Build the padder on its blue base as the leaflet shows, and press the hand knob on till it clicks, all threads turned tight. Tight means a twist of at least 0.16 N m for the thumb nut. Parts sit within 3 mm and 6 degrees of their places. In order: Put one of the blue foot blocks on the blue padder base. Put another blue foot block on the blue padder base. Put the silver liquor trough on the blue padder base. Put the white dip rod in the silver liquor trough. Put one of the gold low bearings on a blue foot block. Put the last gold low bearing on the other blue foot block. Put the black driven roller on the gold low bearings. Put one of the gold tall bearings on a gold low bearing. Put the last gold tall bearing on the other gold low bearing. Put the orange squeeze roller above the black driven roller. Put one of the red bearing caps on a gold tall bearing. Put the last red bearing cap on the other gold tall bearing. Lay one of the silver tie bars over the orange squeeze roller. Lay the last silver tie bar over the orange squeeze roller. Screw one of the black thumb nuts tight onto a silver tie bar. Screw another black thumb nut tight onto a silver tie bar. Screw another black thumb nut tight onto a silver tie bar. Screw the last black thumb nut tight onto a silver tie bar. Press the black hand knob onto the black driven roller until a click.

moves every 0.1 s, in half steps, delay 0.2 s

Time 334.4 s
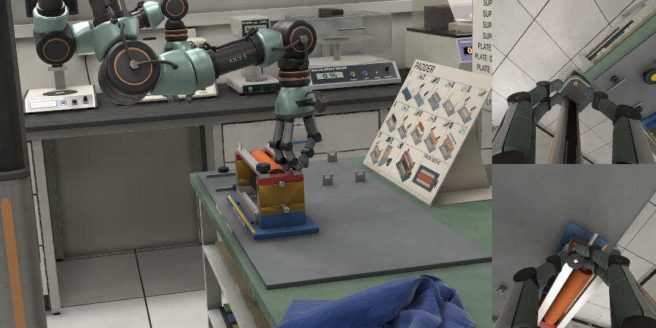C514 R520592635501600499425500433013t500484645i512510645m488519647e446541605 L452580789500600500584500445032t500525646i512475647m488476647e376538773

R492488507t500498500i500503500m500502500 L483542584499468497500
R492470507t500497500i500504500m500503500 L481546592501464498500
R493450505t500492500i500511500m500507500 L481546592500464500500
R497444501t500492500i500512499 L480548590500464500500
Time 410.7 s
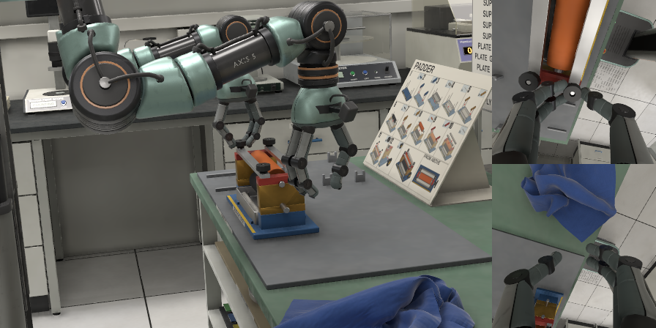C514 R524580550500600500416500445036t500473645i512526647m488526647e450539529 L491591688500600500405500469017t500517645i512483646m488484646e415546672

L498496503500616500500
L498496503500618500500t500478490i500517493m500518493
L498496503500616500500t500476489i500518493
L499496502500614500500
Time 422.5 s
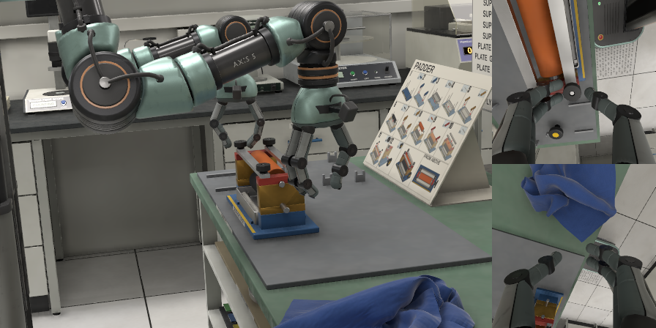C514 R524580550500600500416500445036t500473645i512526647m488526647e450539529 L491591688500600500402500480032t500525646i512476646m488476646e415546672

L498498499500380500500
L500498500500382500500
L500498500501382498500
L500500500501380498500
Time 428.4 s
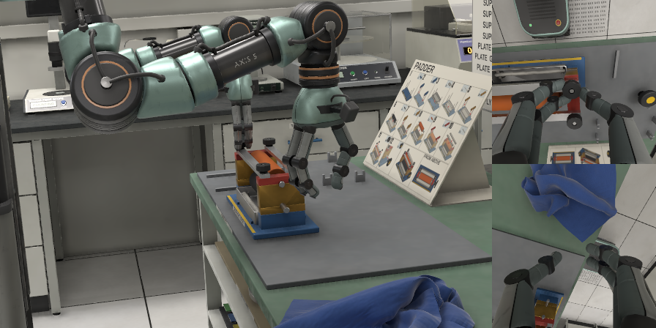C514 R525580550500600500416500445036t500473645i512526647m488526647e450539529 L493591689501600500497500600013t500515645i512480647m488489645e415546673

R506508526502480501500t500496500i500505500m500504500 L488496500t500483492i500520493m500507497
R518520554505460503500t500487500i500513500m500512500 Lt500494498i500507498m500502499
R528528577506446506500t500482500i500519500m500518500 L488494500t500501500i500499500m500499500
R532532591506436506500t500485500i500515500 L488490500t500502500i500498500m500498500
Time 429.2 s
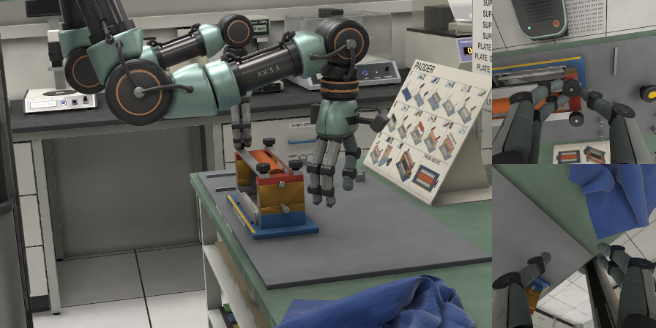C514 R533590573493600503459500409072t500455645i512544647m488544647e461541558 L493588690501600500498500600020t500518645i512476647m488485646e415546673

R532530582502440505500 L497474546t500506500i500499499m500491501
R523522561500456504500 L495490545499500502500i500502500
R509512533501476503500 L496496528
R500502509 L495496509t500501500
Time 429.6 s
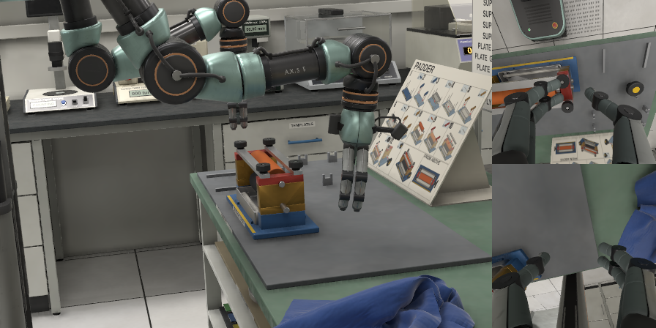C514 R540596589486599500500500400073t500454645i512545647m488544647e470536571 L492580696501600500498500600034t500526645i512473646m488476646e416546682

hold
hold
R499498497
hold
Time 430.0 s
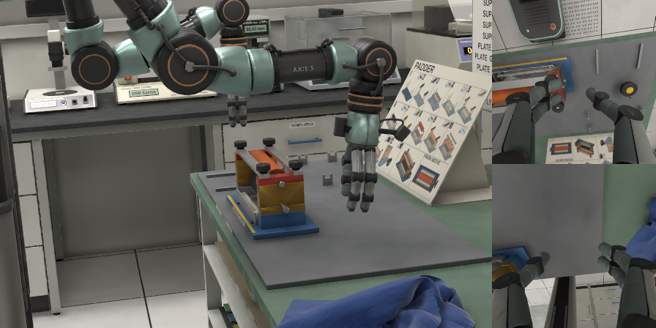C514 R541598594485599498510500401073t500454645i512545647m488544647e473534574 L491580700500600500498500600035t500527645i512474647m488475646e416545687

L502500501
hold
L499498497
hold
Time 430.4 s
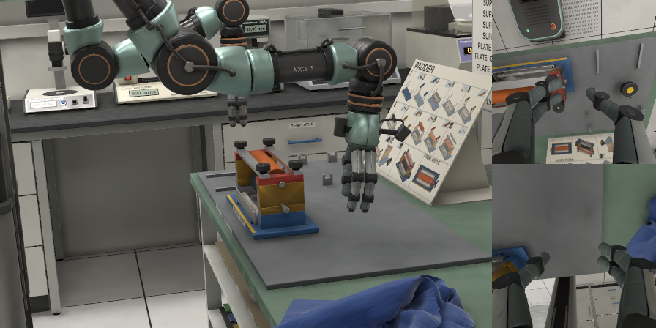C514 R541598594485599499510500401073t500454645i512545647m488544647e473534574 L491580700500600500498500600036t500527645i512474647m488475646e416545687

hold
hold
B501503503
B503511512
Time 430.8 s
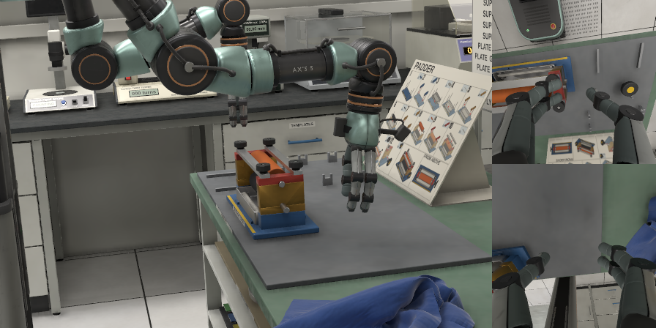C514 R541598594485599499510500401073t500454645i512545647m488544647e473534574 L491580699500600500498500600036t500527645i512474647m488475646e416545687

B505521525
B507532539
B509543551
B511552560
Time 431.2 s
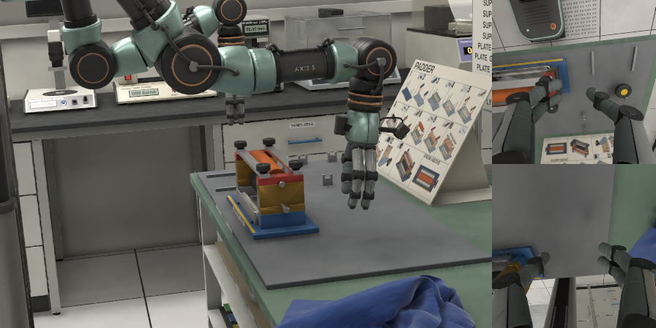C514 R542598602485599499514501401073t500454645i512545647m488545647e474534581 L489579705500600501495499600036t500527645i512474647m488475646e414545692

B512559569
B513562574
B513564577
B512565577
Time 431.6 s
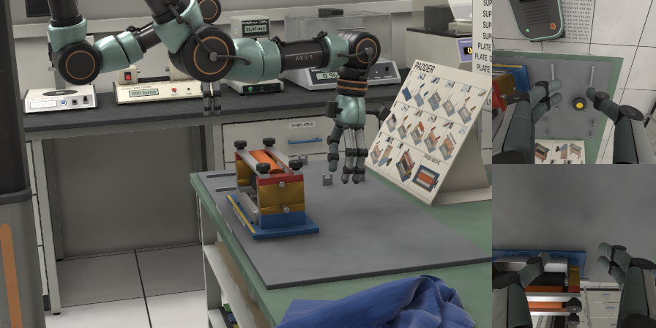C514 R540598655485599495533500406073t500454645i512545647m488545647e478534626 L468580746500600500475500597036t500527645i512474647m488475646e394545720

B511562574
B511558570
B511551562
B510544553
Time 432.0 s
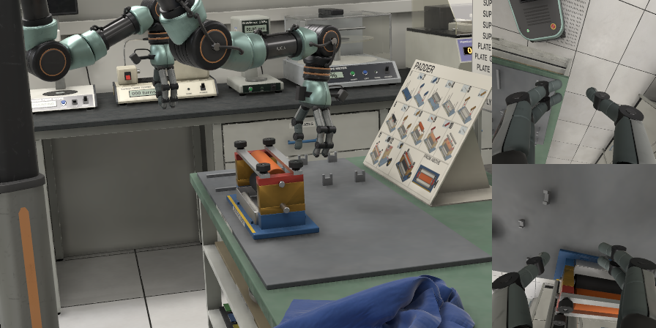C514 R528598706487599492551500414073t500454645i512545647m488545647e474534659 L439580780500600500456500590036t500527645i512474647m488475646e375545737

B508535542
B505524529
B503512515
hold
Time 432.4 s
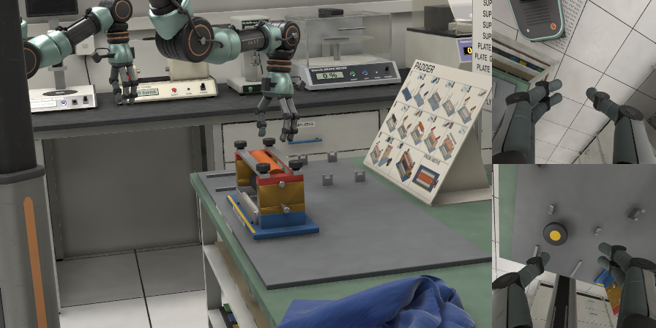C514 R509598746489599490565500424073t500454645i512545647m488545647e464534692 L408580805500600499442501581036t500527645i512474647m488475646e353545752

hold
hold
hold
hold
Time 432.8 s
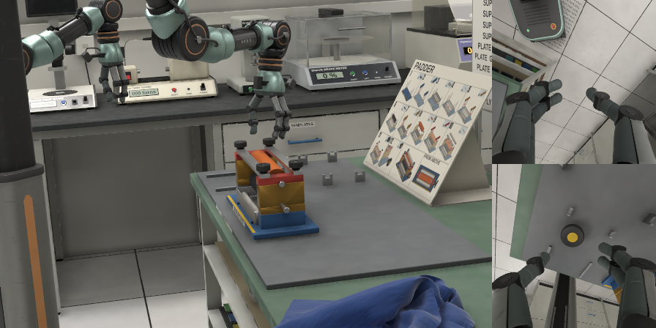C514 R508598749488599490566500425073t500454645i512545647m488545647e463534693 L406580806500600500441500580036t500527645i512474647m488475646e352545752

hold
hold
hold
hold
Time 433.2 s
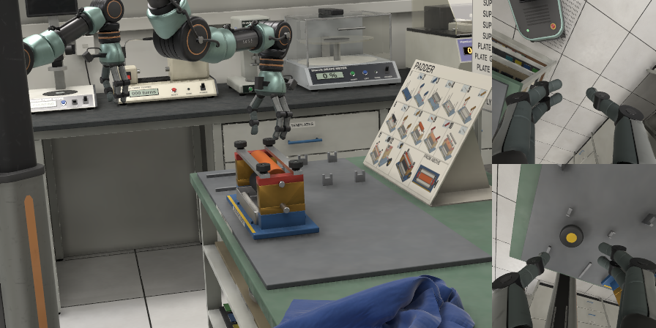C514 R507598750489599490566500425073t500454645i512545647m488545647e463534694 L406580807500600500441500580036t500527645i512474647m488475646e352545753

hold
R492512507
R484524516
R488518514500498500500
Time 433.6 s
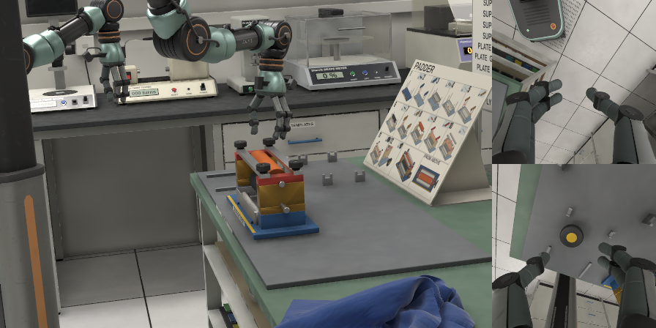C514 R508598749488599490566500425073t500454645i512545647m488545647e463534694 L406580806500600500441500580036t500527645i512474647m488475646e352545753

hold
hold
hold
hold
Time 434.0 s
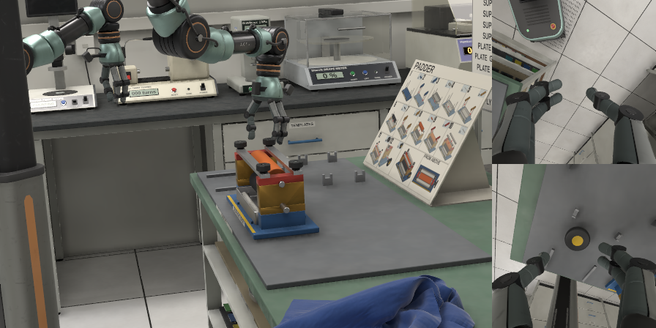C514 R506602752488599490566500425073t500454645i512545647m488545647e463533696 L406580807500600500441500580036t500527645i512474647m488475646e352545753

hold
hold
R499518493
R501540487
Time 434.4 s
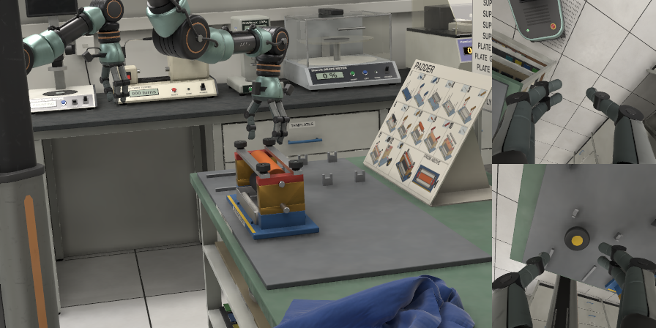C514 R506601752488599490567500425073t500454645i512545647m488545647e463533695 L406580806500600500441500580036t500527645i512474647m488475646e352545752

R501556487
R500558491501500498500
R501548494
R499532497
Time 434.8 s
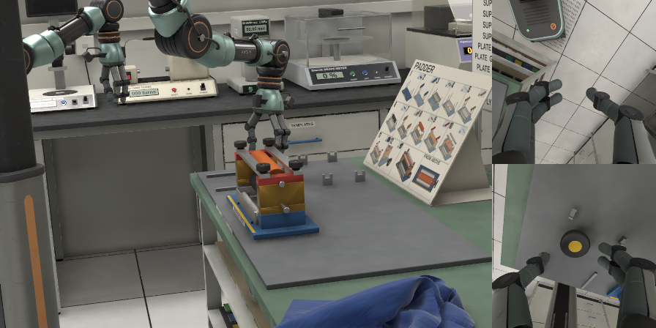C514 R506611750488599490567500425073t500454645i512545647m488545647e464533695 L406580806500600500441500580036t500527645i512474647m488475646e352545753

R498516499
R498510499
hold
hold
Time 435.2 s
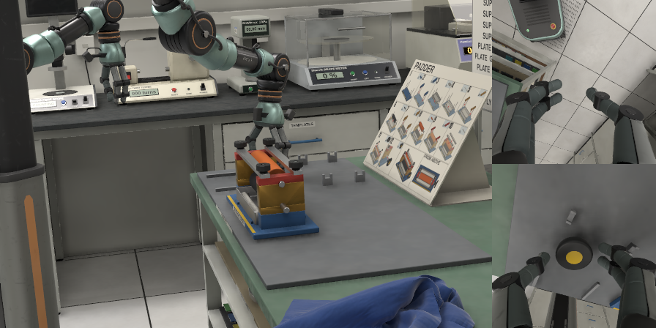C514 R506617750489599490567500425073t500454645i512545647m488545647e466531696 L406580806500600500441500580036t500527645i512474647m488475646e352545753

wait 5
Rt500505500i500495500m500495500
hold
Rt500505500i500495500
Rt500505500i500495500m500495500
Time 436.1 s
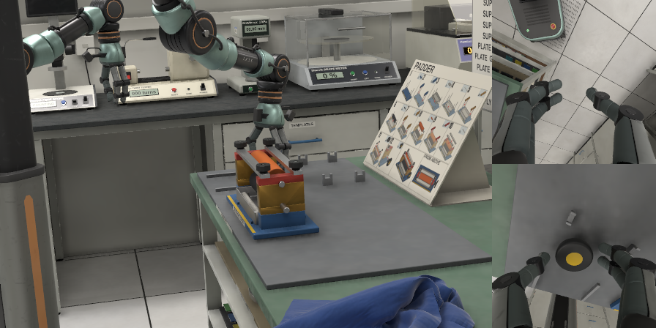C514 R506618750489599490567500425072t500455645i512544647m488544647e467531697 L406580806500600500441500580036t500527645i512474647m488475646e352545753

Rt500505500i500495500m500495500
Rt500505500i500495500m500495500
Rt500505500i500495500m500495500
Rt500505500i500495500m500495500
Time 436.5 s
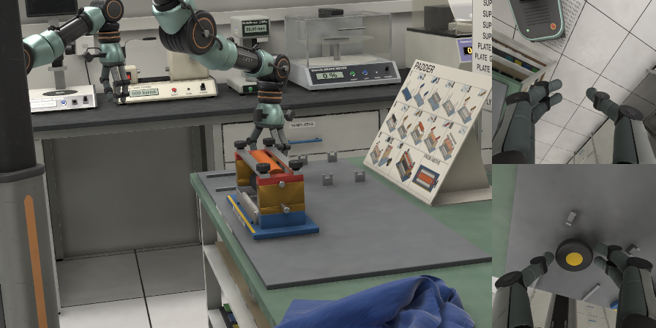C514 R506618750489599490567500425059t500461645i512538647m488538647e467531697 L406580806500600500441500580036t500527645i512474647m488475646e352545753

Rt500505500i500495500m500495500
Rt500499500i500499500m500494500
Rt500505499i500496499m500496499
Rt500515496i500489497m500489497
Rt500526492i500482495m500483495
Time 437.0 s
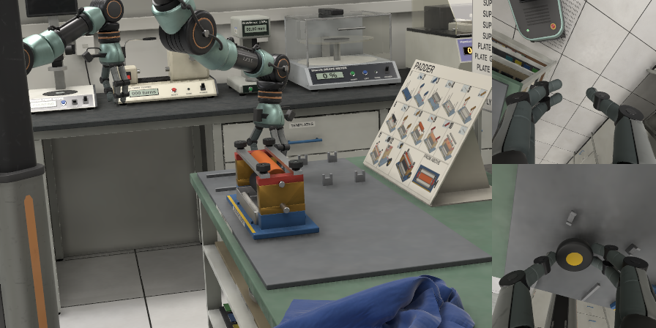C514 R506618750489599490567500425051t500465646i512533647m488532647e467531697 L406580806500600500441500580036t500527645i512474647m488475646e352545753

Rt500528491i500480495m500481495
R499480497i500480495m500480495
R497452496
R497428496501500498500
R495416493503496495500
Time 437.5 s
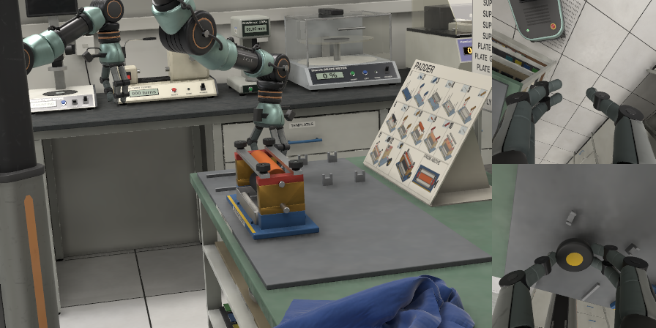C514 R506617750489599490567500425047t500467645i512532646m488531646e466531696 L406580806500600500441500580036t500527645i512474647m488475646e352545753

R494426483509490489500
R492450470517480482500
R490468465523474479500
R486474463526472478500
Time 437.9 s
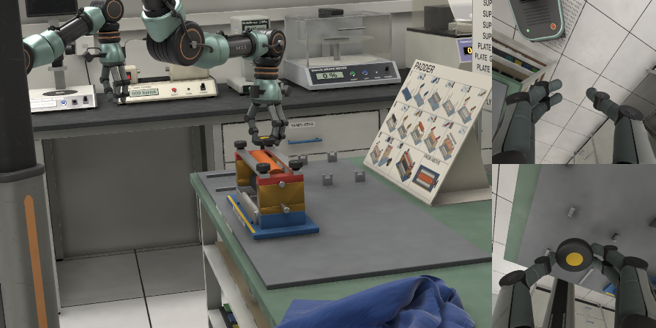C514 R506601748494600494569500428047t500467645i512532646m488531646e459537691 L406580806500600500441500580036t500527645i512474647m488475646e352545753

R486476464528472479500
R486476464530472480500
R487476465530474480500
R490478465531474481500
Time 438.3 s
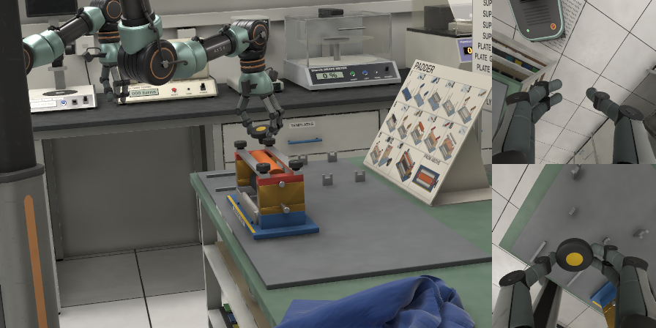C514 R503595742509599513582500442047t500467645i512532646m488531646e445544676 L406580806500600500441500580036t500527645i512474647m488475646e352545753

R489478466531474485500
R490478465533474486500
R490478465534474489500
R490478465534474489500
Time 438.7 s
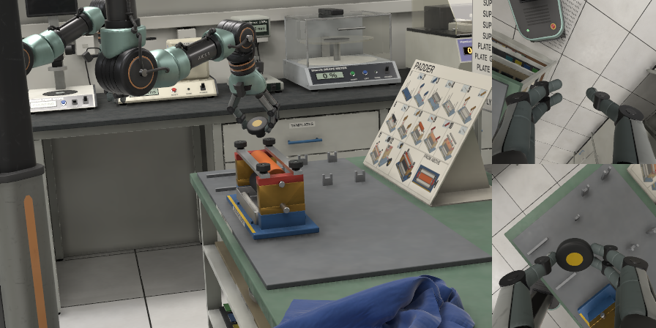C514 R501590735517591537591500459047t500467645i512532646m488531646e438546656 L406580806500600500441500580036t500527645i512474647m488475646e352545753

R490478465533474491500
R489478466533474493500
R491480467535474494500
R491480467534474496500
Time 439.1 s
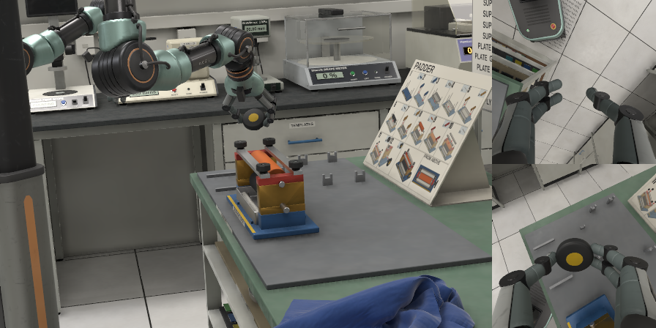C514 R499585729514579560597500478047t500467645i512532646m488531646e442542631 L406580806500600500441500580036t500527645i512474647m488475646e352545753

R492480470533474498500
R492482473531476499500
R492484473530478500500
R491484475529480502500
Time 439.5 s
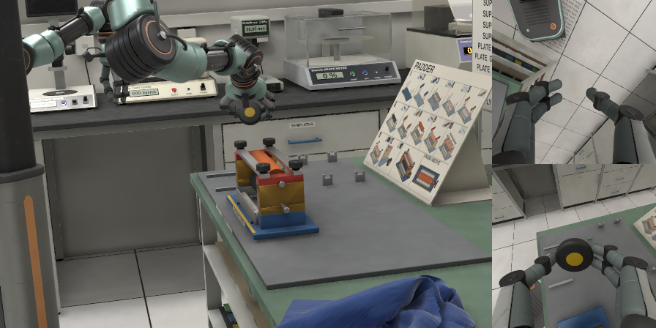C514 R498581723503561579600500497047t500467645i512532646m488531646e453531611 L406580806500600500441500580036t500527645i512474647m488475646e352545753

R491484475529480502500
R491486475529478505500
R492490473531476506500
R493494476533476507500
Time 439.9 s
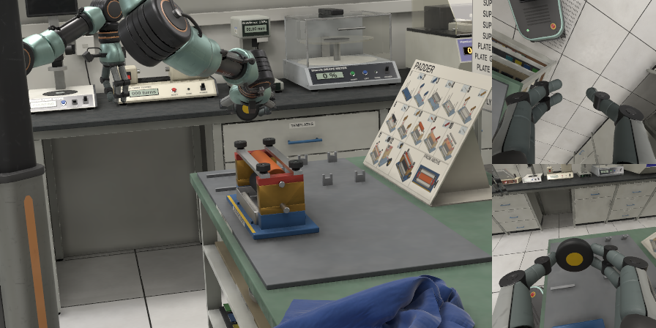C514 R496578717489544589599500512047t500467645i512532646m488531646e460523604 L406580806500600500441500580036t500527645i512474647m488475646e352545753

R492498477531478506500
R492502482525484505500
R494504485516488504500
R496502491508492502500
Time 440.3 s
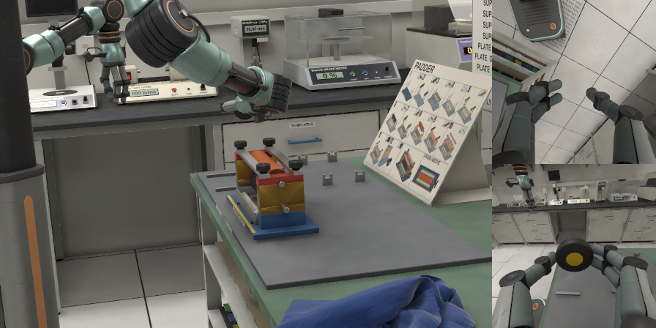C514 R495577712473523593596500528047t500467645i512532646m488531646e462525607 L406580806500600500441500580036t500527645i512474647m488475646e352545753

hold
R497498498
hold
hold
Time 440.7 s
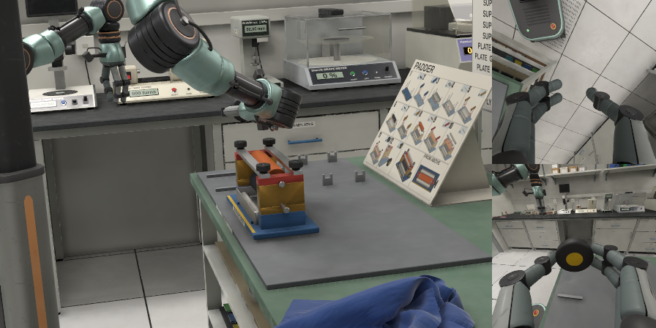C514 R494577710466515593594500534047t500467645i512532646m488531646e463528610 L406580806500600500441500580036t500527645i512474647m488475646e352545753

hold
R497498501
hold
R497498501
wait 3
B498496499
B493488497
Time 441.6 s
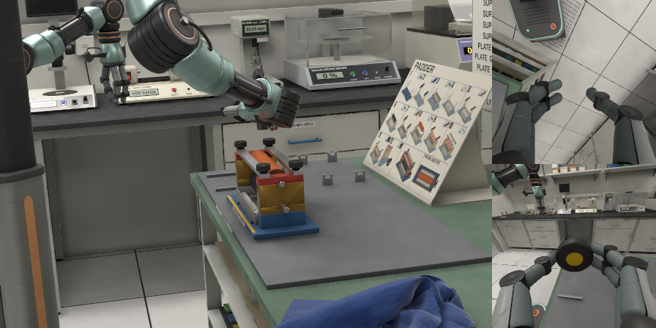C514 R494577710466515593594500534047t500467645i512532646m488531646e462528610 L406580806500600500441500580036t500527645i512474647m488475646e352545753

R499498497502500501500 B488479494
B483470492
R502500488 B478461490
B473453488
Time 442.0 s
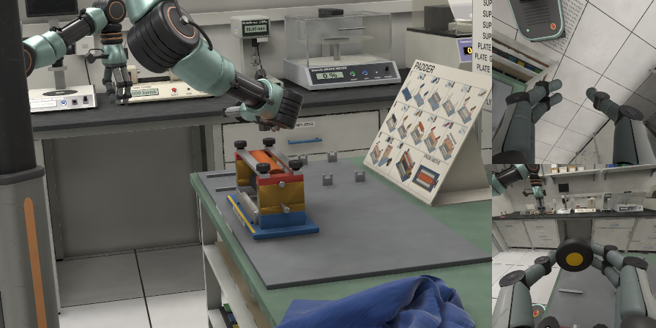C514 R497577701468515593595500533047t500467645i512532646m488531646e464528601 L410580798500600500442501581036t500527645i512474647m488475646e356545745

B471449486
B469446485
B467442485
R497498501 B465441484
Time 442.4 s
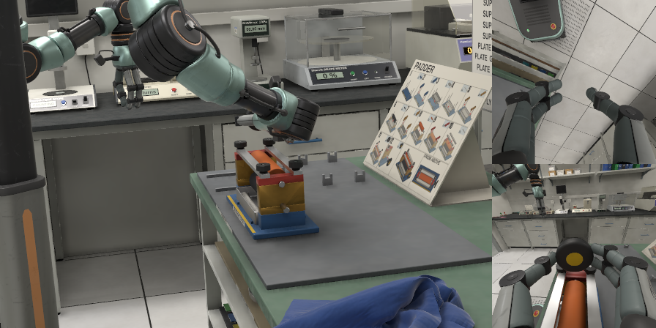C514 R504577676471515595596500529047t500467645i512532646m488531646e467528581 L421580776500600500445500583036t500527645i512474647m488475646e363545728

B465441484
B466442484
B469445485
B471448486
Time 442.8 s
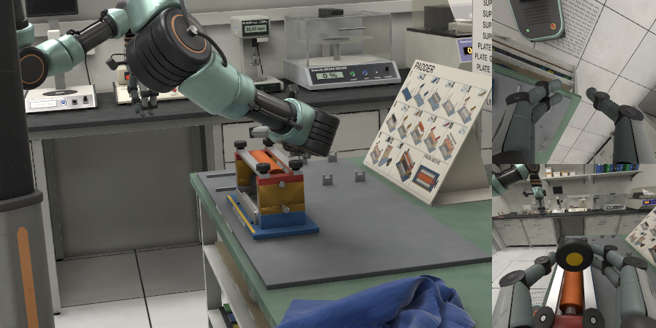C514 R512577643475515596597500525047t500467645i512532646m488531646e470528550 L433580747500600500449500586036t500527645i512474647m488475646e373545702

B475455488
B479462490
B483471492
B488479494
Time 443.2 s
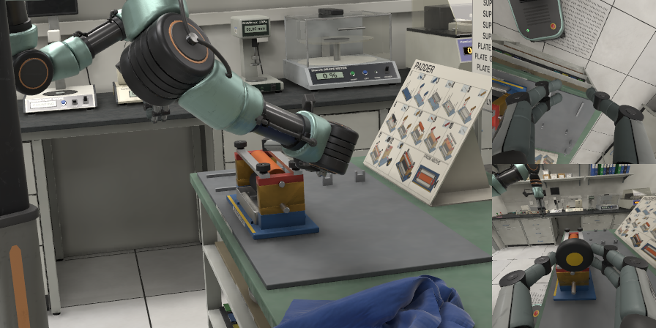C514 R517577614479514597598500521047t500467645i512532646m488531646e472528523 L443580721500600500452500588036t500527645i512474647m488475646e381545678

B493488497
hold
hold
hold
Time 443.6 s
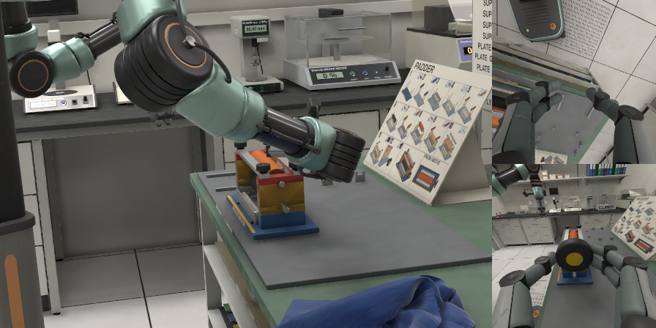C514 R519577604481514597598500520047t500467645i512532646m488531646e472528511 L446580712500600500453500588036t500527645i512474647m488475646e384545668

hold
hold
hold
hold
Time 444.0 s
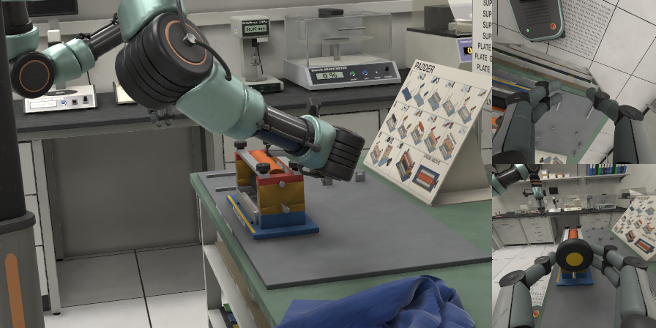C514 R519577605481515597598500520047t500467645i512532646m488531646e472528511 L446580713500600500453500588036t500527645i512474647m488475646e385545668

hold
hold
hold
R493512496
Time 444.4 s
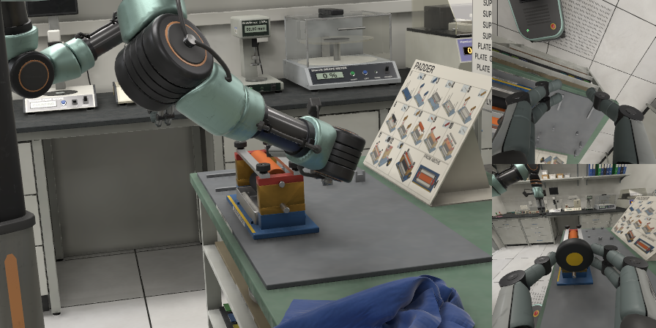C514 R519577604481515597598500520047t500467645i512532646m488531646e472528511 L446580713500600500453500588036t500527645i512474647m488475646e385545668

R490528492
R492552493
R497572498
R499584502
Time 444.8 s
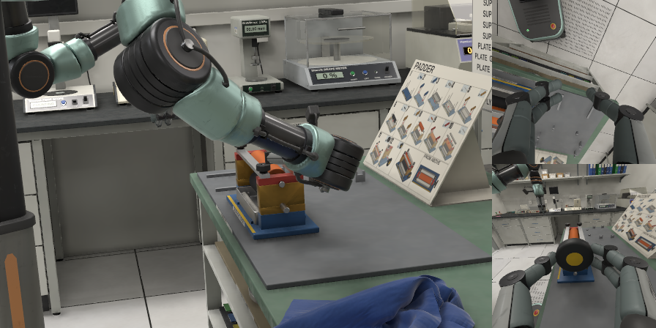C514 R518582604481515597598500520047t500467645i512532646m488531646e472529512 L446580712500600500453500588036t500527645i512474647m488475646e385545668

R499590502498500499500
R498586499
R498582499
R498568499
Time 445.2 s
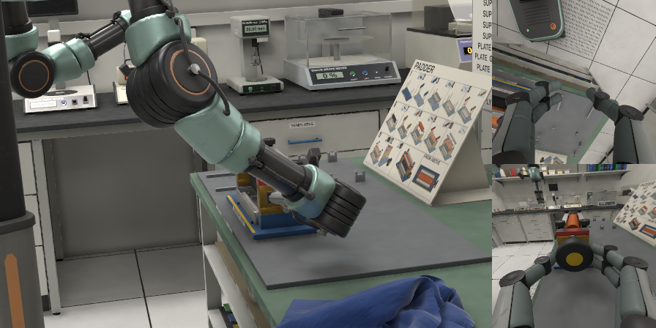C514 R518602604481514597598500520047t500467645i512532646m488531646e474539530 L446580713500600500453500588036t500527645i512474647m488475646e385545668

R497554498
R497530498
R497510501
hold
